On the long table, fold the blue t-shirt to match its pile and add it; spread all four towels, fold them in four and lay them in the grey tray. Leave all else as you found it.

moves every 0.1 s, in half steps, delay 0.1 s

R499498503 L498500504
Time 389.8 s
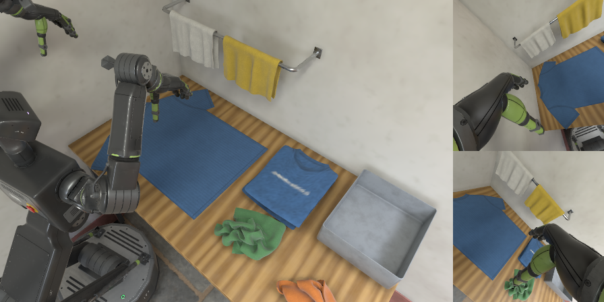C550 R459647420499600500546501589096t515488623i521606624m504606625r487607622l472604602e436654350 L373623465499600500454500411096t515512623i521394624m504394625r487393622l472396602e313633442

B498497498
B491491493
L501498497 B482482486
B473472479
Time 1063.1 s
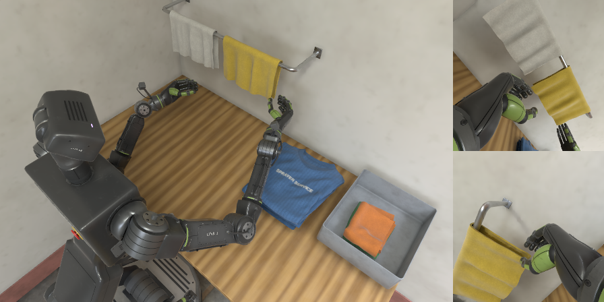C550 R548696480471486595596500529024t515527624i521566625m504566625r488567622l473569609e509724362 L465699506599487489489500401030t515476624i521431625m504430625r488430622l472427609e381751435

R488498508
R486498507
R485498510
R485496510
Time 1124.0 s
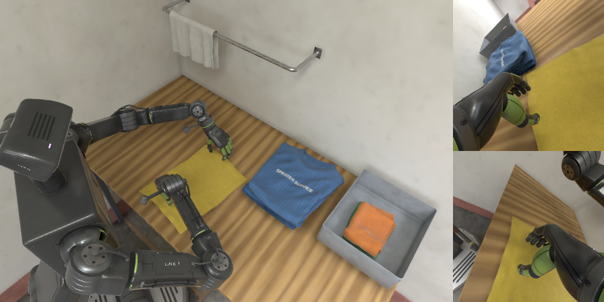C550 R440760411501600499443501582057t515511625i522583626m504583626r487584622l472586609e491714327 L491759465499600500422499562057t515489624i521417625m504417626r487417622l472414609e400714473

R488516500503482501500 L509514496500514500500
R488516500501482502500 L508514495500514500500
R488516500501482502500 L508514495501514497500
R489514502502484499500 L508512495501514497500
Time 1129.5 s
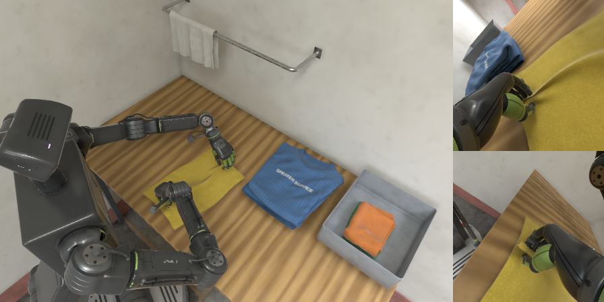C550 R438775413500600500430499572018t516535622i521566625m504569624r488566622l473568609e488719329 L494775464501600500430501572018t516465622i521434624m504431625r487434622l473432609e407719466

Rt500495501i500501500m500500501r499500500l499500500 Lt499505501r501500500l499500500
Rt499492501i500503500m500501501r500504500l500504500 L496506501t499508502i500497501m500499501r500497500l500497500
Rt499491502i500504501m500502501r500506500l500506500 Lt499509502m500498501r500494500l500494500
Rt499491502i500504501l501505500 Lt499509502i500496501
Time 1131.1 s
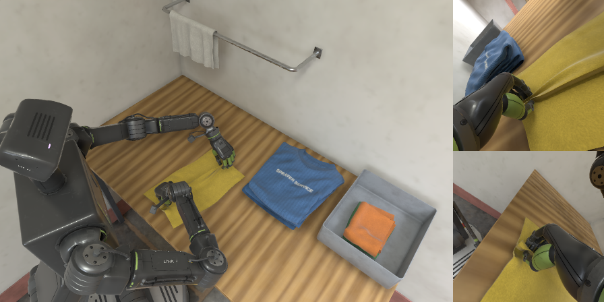C550 R438775413500600500430500572005t516542620i521562624m504563624r488562622l473564609e488719329 L494775464501600500430501572006t517459621i521438624m504436624r487438622l472436609e407719466

R499504496t500507498m500498499 Lr500502500
L497506499t500492497i500508498m500503499r500502500l500502500
Ri500492498m500498500r500499500l500499500 Lt500492497m500503499r500502500l500502500
Lr500502500
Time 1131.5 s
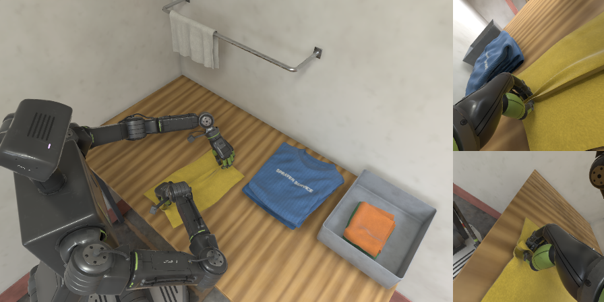C550 R438775413500600500430499572005t516543620i520562624m504562623r488560622l473562609e488719329 L494775464501600500430501572005t517459621i521439624m504438624r487439622l472438609e407719466

Rt501507498m500497500r500499500l500499500 Lt500491497i500508498
Rr500499500 Lm500503500
Ri500491498l500499500
Rt501508497m500497499r500498500l500499500 Li499509498r500501500l500501500
Rt501509497l500499500 Lt500490497m500503499r500502500
Ri499490497m500497499l500499500 Lt500490496
Rm500497499l500499500 Lt500489496i500509497m501504499l500501500
Rm500496499r500499500l500499500 Li500510497r500502499
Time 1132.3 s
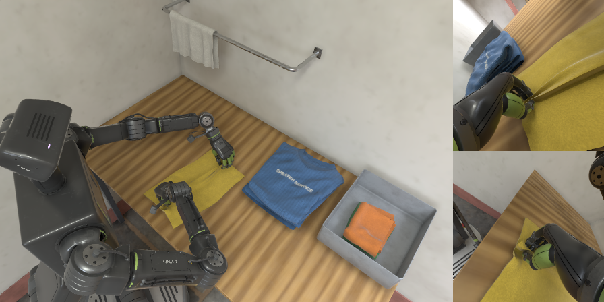C550 R438775413499600500430499572003t516543621i520561625m504560624r488557622l472559609e488719329 L494774464501600500430501572004t517459622i521439625m504439624r487443622l472441609e407719466

L496506501l500501500
Rt501510496l500499500 Lm500504499
Ll500501500
R501502497
Lt500488496
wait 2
Lm500504498r500501500l500501500
L497504499t500488495i499511496
R499492496497500499500 L497494499498500501500
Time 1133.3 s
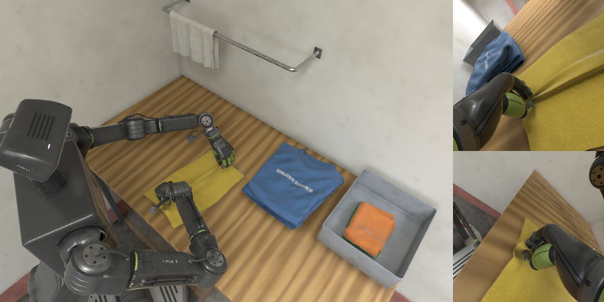C550 R438775413499600500430499572003t516543621i520561625m504560624r488557622l472559609e488719329 L494774464501600500430501572004t517458622i521439625m504440625r487443621l472442609e407719466

R501478494496500498500 L497482499497500499500
R499468496497500495500i500489497r500499500 L499468498498500497500
R500462493497498495500 L499460496497500495500i500511497
R502460492497498495500 L501456494495498496500
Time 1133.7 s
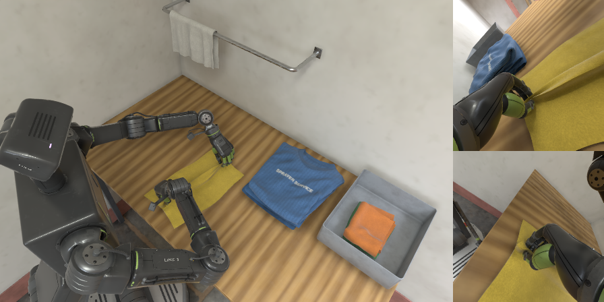C550 R439770412502600497430503571003t516542621i521561625m504560624r488556622l472559609e489716330 L494769464502600497430504572004t517458622i521439625m504440625r487444621l472443609e406718468

R505456490494500494500t501511496m500496499l500499500 L504452495494498494500
R507452488493498493500 L506450494493498493500i500512496m500505498r500501500
R510450486493498493500 L506448494489498490500
R512448482492498491500i500489497r500499500l500499500 L506446494488498489500
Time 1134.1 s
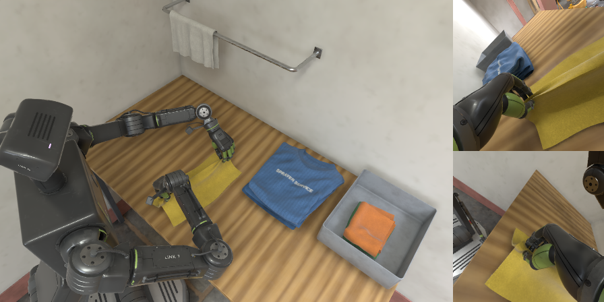C550 R442758409508599492430511570003t516542622i521561625m504559625r488556622l472558609e492709332 L496757463509599490430513570003t517458622i522439626m504440624r487445621l472443609e404716470

R516446480492496491500t501512495 L507446493487498487500
R517450479492496491500i500489496 L510448489488496486500
R521454477490498492500i499489496m501496498r500499500 L511452488488496486500t500488495
R521458477489498490500t501513495 L511458488487496487500
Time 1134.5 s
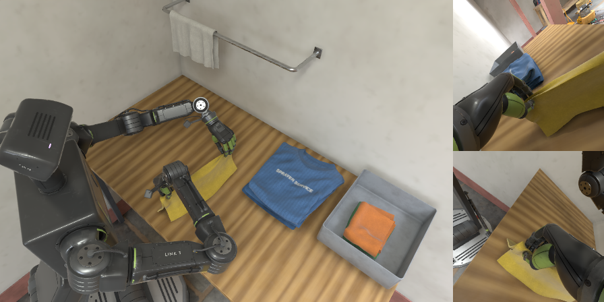C550 R446749406513598487429519568003t516542622i521560625m504559624r488555622l472557609e495701333 L498748461518597483430525567003t517458622i522439626m504440625r487445621l472443609e403716471

R519464478491496489500 L511462488487496487500
R516470480491496489500m500496499 L511470488488496486500
R516474480491496489500 L511474488490496488500
R514476481491496489500 L512476490491498489500
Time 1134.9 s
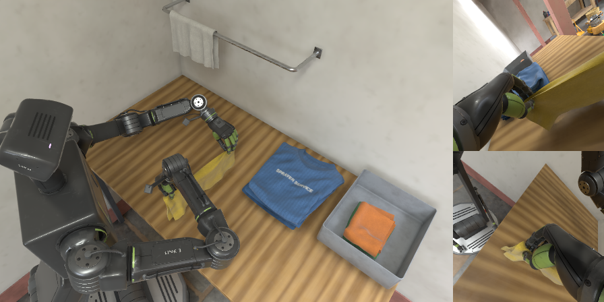C550 R450742401522596481429529564003t516542622i520560625m504559625r488555622l472557609e496694333 L501741459528593475431537562003t517457622i522439626m504440625r487445621l472443609e402718470

R512480482492498491500i500489496l500499500 L511480491492498491500
R507488488494498494500 L506488494494498494500
hold
R499498498500500500500
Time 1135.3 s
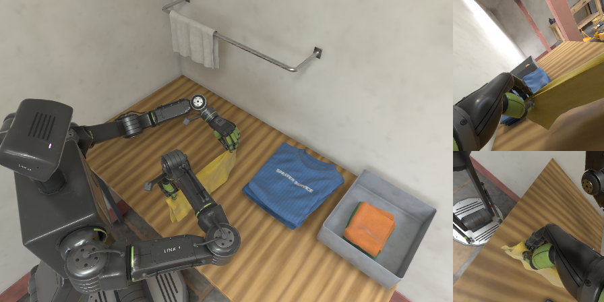C550 R452740399526594477429535562003t516541622i521560625m504558625r488555622l472556609e497691334 L503739457532590471432543559003t517457622i522439626m504440625r487445621l472443609e402719470

hold
hold
hold
hold
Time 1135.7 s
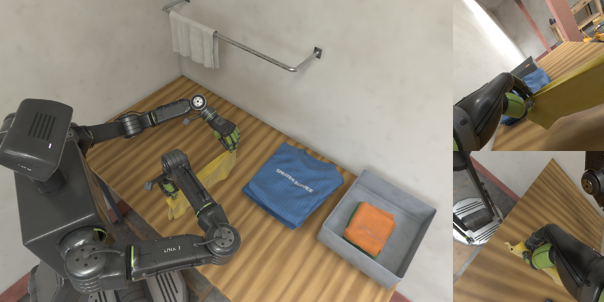C550 R452739399526594477430535562003t516541622i521560625m504558625r488555622l472556609e497691334 L503739457532590471432543559003t517457622i522439626m504440625r487445621l472443609e402719470

hold
hold
hold
hold
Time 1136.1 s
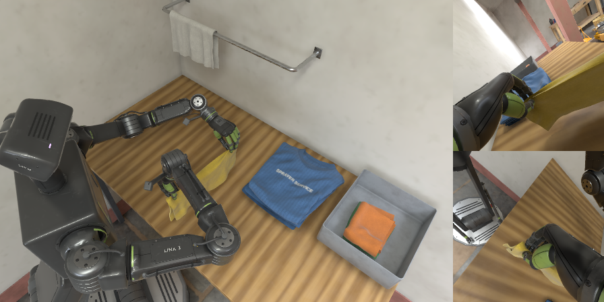C550 R452739399526594477430535562003t516541622i521560625m504558625r488555622l472556609e497691334 L503739457532590471432543559003t517457622i522439626m504440625r487445621l472443609e402719470

hold
hold
hold
hold
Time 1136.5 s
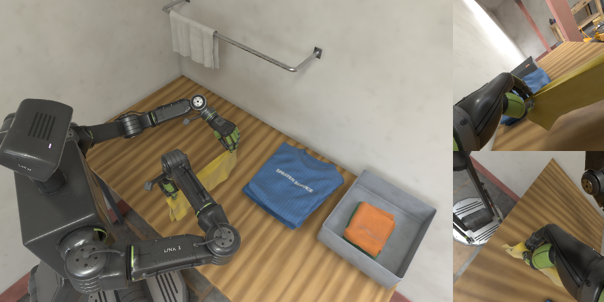C550 R452739399526594477430535562003t516541622i521560625m504558625r488555622l472556609e497691334 L503739457532590471432543559003t517457622i522439626m504440625r487445621l472443609e402719470

hold
hold
hold
hold
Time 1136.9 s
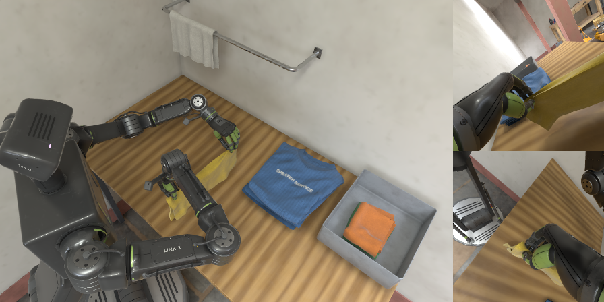C550 R452739399526594477430535562003t516541622i521560625m504558625r488555622l472556609e497691334 L503739457532590471432543559003t517457622i522439626m504440625r487445621l472443609e402719470

hold
hold
hold
hold
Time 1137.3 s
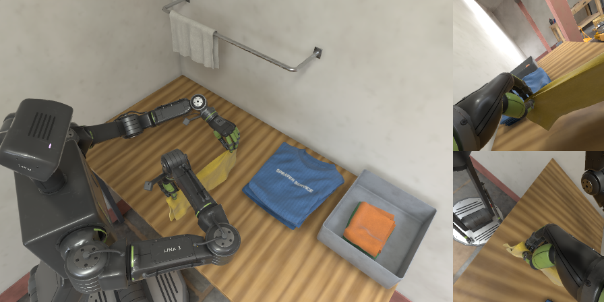C550 R452739399526594477430535562003t516541622i521560625m504558625r488555622l472556609e497691334 L503739457532590471432543559003t517457622i522439626m504440625r487445621l472443609e402719470

hold
hold
hold
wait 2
R496510501498500497500 L497508499501500497500
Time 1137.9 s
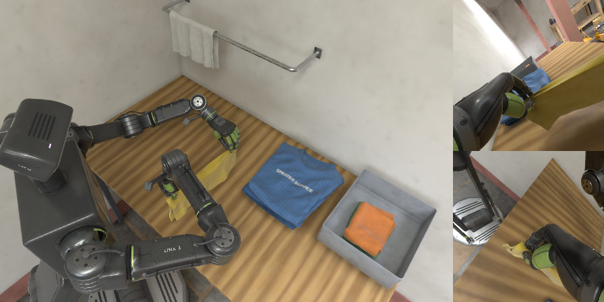C550 R452739399526594477430535562003t516541622i521560625m504558625r488555622l472556609e497691334 L503739457532590471432543559003t517457622i522439626m504440625r487445621l472443609e402719470

R494520502497500495500 L494518502498500494500e490508499
R492524505496500493500 L492522503496498493500
R490526507495500492500 L491522504496498493500
R488528508492500491500e491500530 L489524505496500493500
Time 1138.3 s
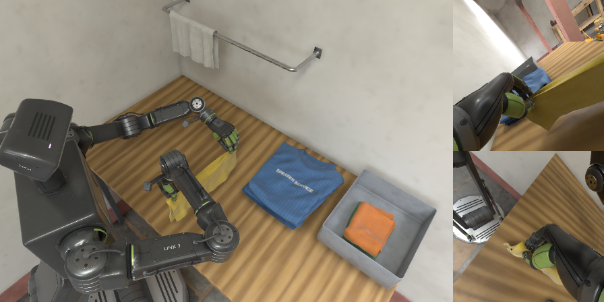C550 R452744401530592474431539561003t516541622i521560625m504558625r488555622l472556609e495692338 L502743458535588469433547558003t517457622i522438626m504440625r487445621l472443609e399722469

R488528508492500491500 L488526508495500492500
R486528512495500492500 L485528510495500492500
R481532515496500493500 L482530512495500492500
R475532516496500493500 L478530517495500492500
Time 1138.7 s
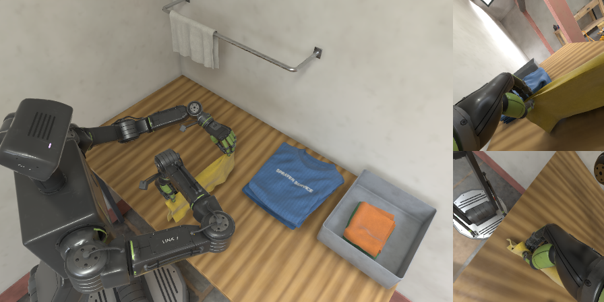C550 R449750403535588469434547558003t516541622i521560625m504558625r488555622l472556609e492693346 L499749460541585466436553556003t517457621i522438626m504440625r487445621l472443609e396726467

R474532519495500492500 L476532518493500493500
R474532519496500493500 L474534519494500494500
R474534519496500493500 L474532519496500493500
R474532519496500493500e471528533 L474532519496500493500
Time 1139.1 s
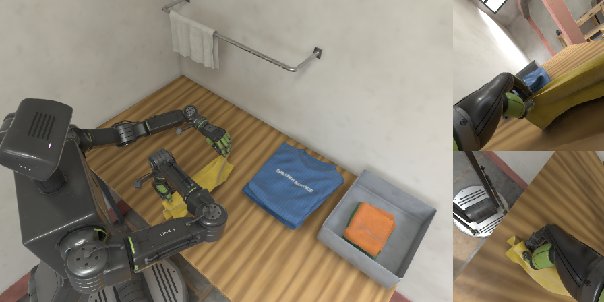C550 R444758408541584465437554556003t516541622i521560625m504558625r488555622l472556609e487696355 L493757465545580461440560553003t517457621i522438626m504440625r487445621l472443609e393729466

R474532519497500495500e464542533 L476530518494500494500
R476528518497500495500e464548526 L478528517495500496500
R476526518497500495500e464546521 L478526517497500495500
R478524517498500497500e463544520 L478522517
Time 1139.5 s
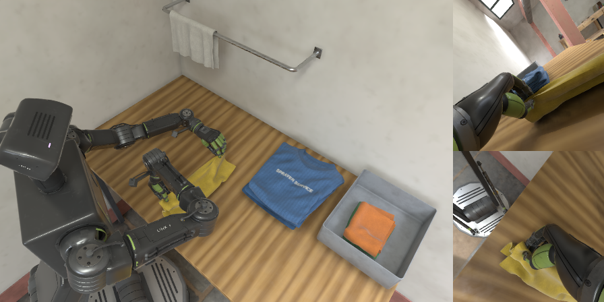C550 R438765412544581461439558554003t516541622i521560625m504558625r488555622l472556609e479706361 L488764470548577458442564551003t517457621i522438626m504440625r487445621l472443609e392731465

R479520516498500497500e465540516 L479518516498500497500
R480516513e469532515 L481518515
R482514512501500497500e473524513 L482514512499500498500
R483512511499500498500e473520513 L483510511499500498500
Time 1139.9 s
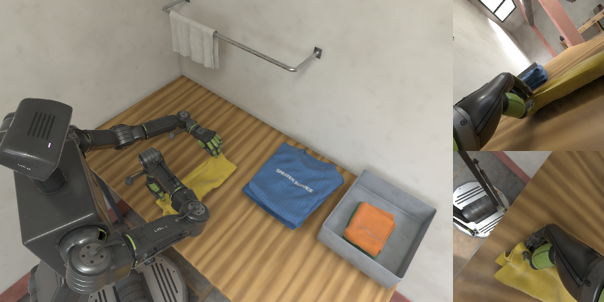C550 R435769416545580460440560553003t516541622i521559625m504558625r488555622l472556609e472713364 L485768473550576457443566550003t517457621i522438626m504440625r487445621l472443609e392731465

R485510510499500498500e474518512 L485508510499500498500
R490506507 L492504505
L496500501
hold
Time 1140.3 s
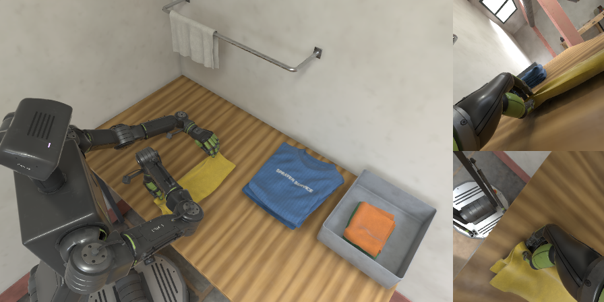C550 R432771418546579460441561552003t516541622i521559625m504558625r488555622l472556609e469715366 L482770475550575456444567549003t517457621i522438626m504440625r487445621l472443609e392730465

R499498496
hold
hold
R492500503 L494498502499500498500
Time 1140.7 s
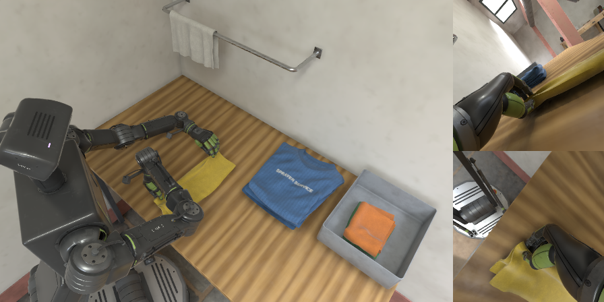C550 R432771418546579460441561552003t516541622i521559625m504558625r488555622l472556609e469715365 L482770475550575457444566549003t517457621i522438626m504440625r487445621l472443609e392730465

R486500507 L490498507
R484500508501500502500 L487498509
R485500510502500503500 L486496507
R487500509 L487498506
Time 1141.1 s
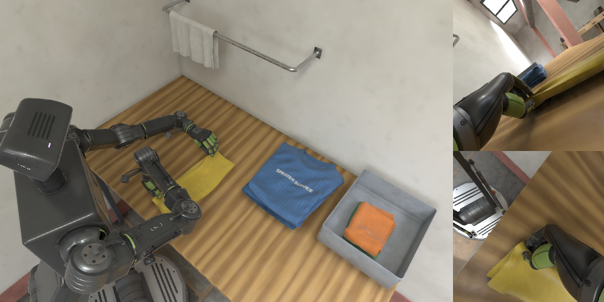C550 R430772420545580460440560553003t516541622i521559625m504558625r488555622l472556609e467716367 L480770477551574456444567549003t517457621i522438626m504440625r487445621l472443609e391730466

R486498507503500501500 L490498507
R491498504 L493498504
L496496501
hold
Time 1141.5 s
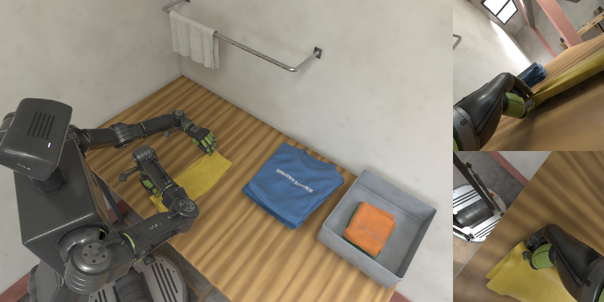C550 R428772422545580461440559553003t516541622i521559625m504558625r488555622l472556609e465716368 L479771478551574456444567549003t517457621i522438626m504440625r487445621l472443609e391730466

hold
Lt500490496
R498498497501500502500t500508497i500493498m500498499r500502500l500502500 Lt499495499i499509497m500503499r500498500l500498500
Rt499498500i500498499m500502500r500505500l500506500 Lt498505502i499503499m501500500r500494500l500495500
R499498498501500502500t499489501i500505500m500506500r500508499l500508500 Lt498514503i499498499m500496500r500491500l501492500
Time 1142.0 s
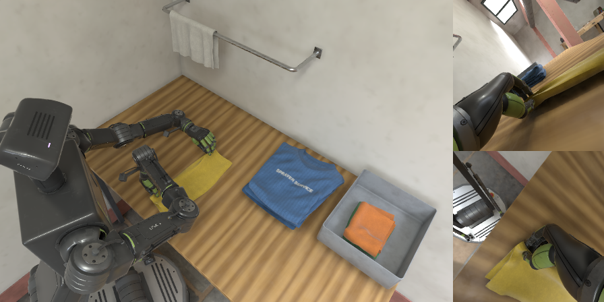C550 R427772422544581461439559554004t516541623i521560625m504558625r488556622l472557609e466716368 L478770478551574456444567549003t517457622i522438626m504439625r487444621l472442609e391730466

Rt499488501i500506500m500507500r500508500l500508500 L498494497t498514502i499497499m500495500r500492500l500492500
R501496497501500502500t499488502i500507501m500506501r500507500l500508500 Lt498513501i500495500m500495500r500494500l500494500
R499496498t500493501i500505500m500505500r500506500l500507500 Li500495500m500496500r500495500l500495500
R496496501502500503500t500494500i500505500m500505500r500506500l500507500 L494494499t500505500i500495500m500495500r500494500l500494500
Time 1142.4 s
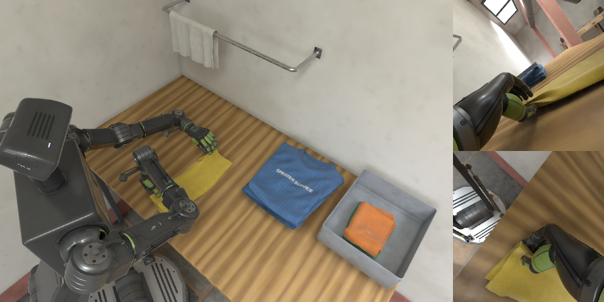C550 R427772422543582462439558554023t515528624i521566625m504566625r488565622l472567609e466716368 L478770478551574456444567549023t515473624i521435625m504434625r487434621l472433609e390730466

R487492509505500504500t500497500 L486492507t500504500i500495500m500495500l500495500
R478488517507500507500t500496500i500504500m500505500r500505500l501505500 L475488516t500505500i500495500m500494500r500495500l500494500
R471480521510500512500i500503500m500503500 L468478521502502503500
R471470521515504516500t500495500i500504500m500504500r500505500l500504500 L465468523504500507500t500504500i500496500m500496500r500496500l500496500
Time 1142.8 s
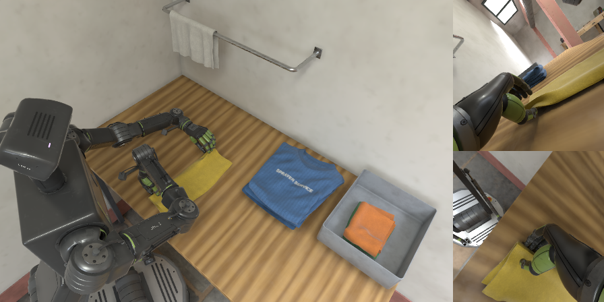C550 R423770426538586466435551557034t515522624i521571625m504572625r488572622l473574609e464717369 L474768482550575456444566549036t515479624i521428625m504427625r487428621l472425609e387729468

R477458515519506518500 L465456520507498507500m500498500
R487452509520510520500t500495500i500504500m500504500r500504500l500504500e528490484 L467450515509498511500
R498454504521516517500e542474480 L473446510510492515500e443480526
R507456500520522516500t500497500i500504500m500504500r500504500l500504500e543476474 L478450507509486518500
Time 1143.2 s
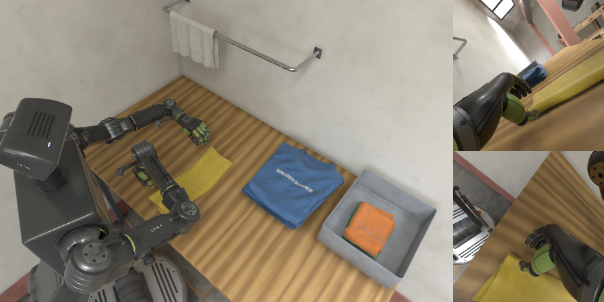C550 R419761429523594477435533568043t515517624i521576625m504576625r488576622l473579609e470714365 L467758487545582463437558552040t514481624i521426625m504426625r487425621l472423609e375726473

R512460500520524516500e541482471 L481452508510484515500
R516462499519524514500t500497500i500503500m500503500r500503500l500503500e540480469 L483454504510484515500
R519464497516522513500e538474470 L487454502509486513500
R521466499516520513500t500497500i500502500m500502500r500502500l500502500e535476470 L489456502508488512500
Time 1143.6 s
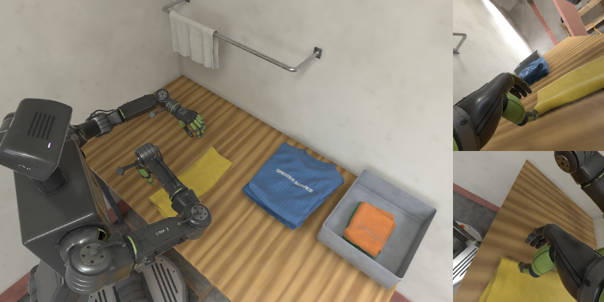C550 R422753430510599488446516583050t514515624i521579625m504579625r488580622l472582609e479710359 L463749489538589474425546547040t514481624i521426625m504426625r487425621l472423609e365721477

R524470496515518512500e530486469 L491462501508488512500
R526472495513516508500t501498500i500502500m500502500r500502500l500502500 L494464499508488512500
R527474494513514508500r500502500 L496466498507490510500
R524478494510514508500 L496470498505492508500
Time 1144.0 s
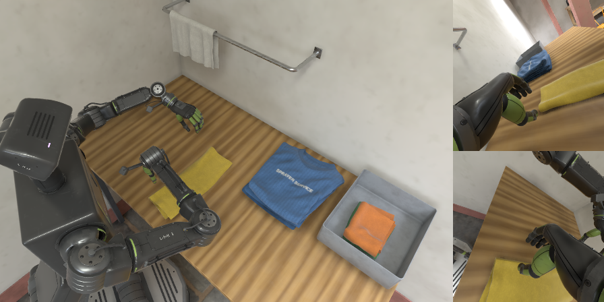C550 R427748430503600496455505589053t515513624i521581625m504581625r488581622l472584609e485708351 L462742489533593481418538543040t514481624i521426625m504426625r487425621l472423609e361715480

R516486495505508504500t500499500 L498480497505496504500
R504494495503502501500 L499490498503498501500
hold
R499498498
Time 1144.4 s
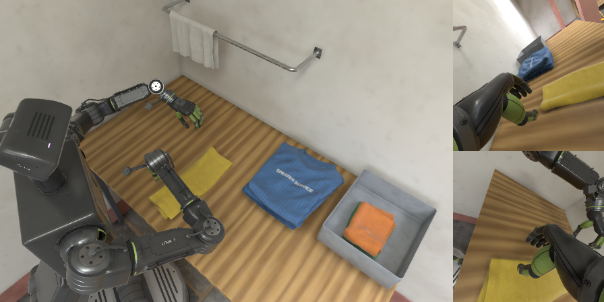C550 R430746430500600500459500591055t515512624i521581625m504582625r488582622l472584609e486709348 L462739490531594485416535541040t514481624i521426625m504426625r487425621l472423609e360714481

R502498499500502500500t500499500i500502500m500501500r500501500l500501500 L499498496
R509498499500508500500
R517498501500514500500t500498500i500502500m500502500r500502500l500502500
R522498505500518500500
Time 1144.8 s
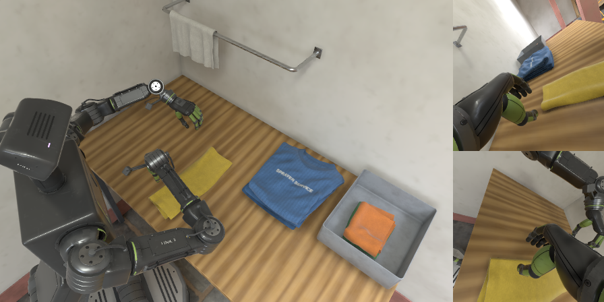C550 R431746430500600500463500593056t515511624i521583625m504582625r488583622l472585609e486709348 L462739490531594485416535541040t514481624i521426625m504426625r487425621l472423609e360714481

R523500506500522500500t500497500i500502500m500503500r500502500l500502500
R526502507500524500500t500498500
R529502507500524500500t500497500i500503500m500503500r500503500l501501500
R532502508500528500500l501501500
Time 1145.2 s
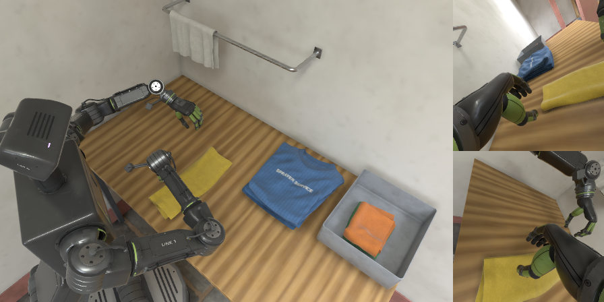C550 R437746432500600499479500598061t515509624i521585625m504585625r488585622l472588609e486710347 L462739490531594485416535541040t514481624i521426625m504426625r487425621l472423609e360714481

R533504510503530501500t500497500i500504500m500503500r500504500l500502500
R534506511502532499500l500503499
R538508514500534500500t500496500i500504500m500504500r500504500l500504499
R537510516500536500500r500502500
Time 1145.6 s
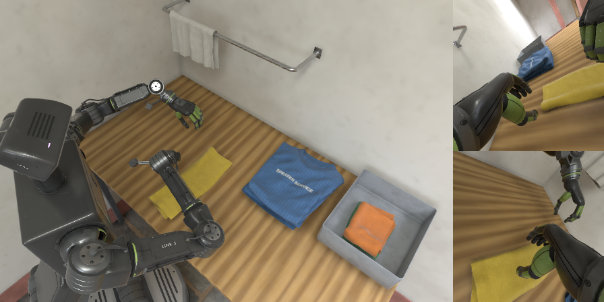C550 R444748435500600500502500600067t515506624i521589625m504588625r488589622l473590609e485712347 L462739490531594485416535541040t514481624i521426625m504426625r487425621l472423609e360714481

R537510516500536500500t500496500i500503500m500503500r500503500l499505498
R534512516500536500500
R534514516500536500500t500497500i500502500m500502500r500503500e488506515
R533518517502534499500e488506515
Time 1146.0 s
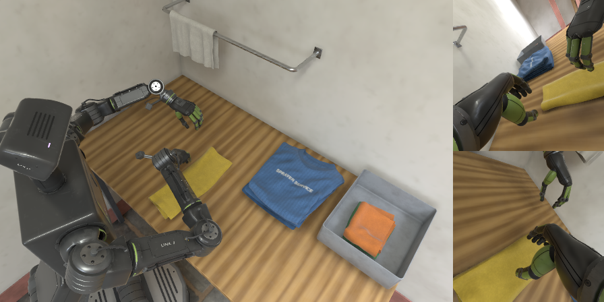C550 R452751439499600499529501596075t515502624i521592625m504591625r487592622l473591608e483714349 L462740490531594485416535541040t514481624i521426625m504426625r487425621l472423609e360714481

R531522518502532499500t500498500i500502500m500502500r500502500l500504498e487508516
R527526516500528500500
R523526514500526500500t500499500i499502500m500502500r500501500l499505498
R522526512500524500500t500499500r500501500
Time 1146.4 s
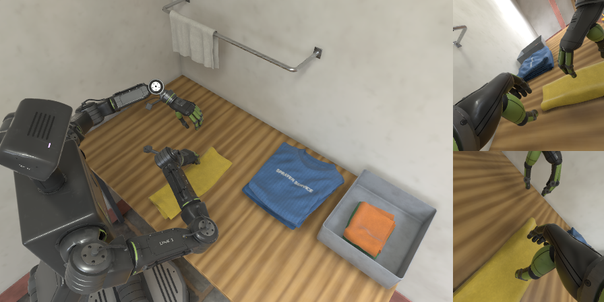C550 R459757443500600499550501586079t515500624i522594625m504593625r487594622l473591608e479716353 L462740490531594485416535541040t514481624i521426625m504426625r487425621l472423609e360714481

R519524511500522500500t500499500m500502500r500501500e489498517
R517522511502520499500t500499500i500501500r500501500e498484518
R515518509502516499500e499480517
R508510505500510500500e499488513
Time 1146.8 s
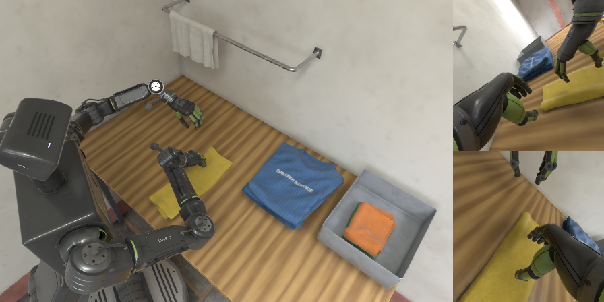C550 R463762446500600500564500577082t515499624i521595625m504595625r487595622l472594607e478715356 L462739490531594485416535542040t514481624i521426625m504426625r487425621l472423609e360714481

R503500501
hold
hold
R499506496
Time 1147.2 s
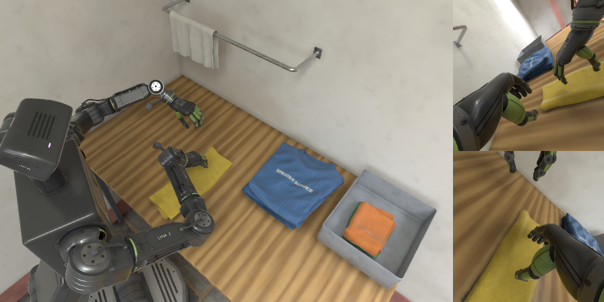C550 R464763446500600500566501575082t515498624i521595625m504595625r487595622l472594607e478714357 L462739490531594485416535541040t514481624i521426625m504426625r487425621l472423609e360714481

R501516494
R503522493
R501520494
R501518494502500499500
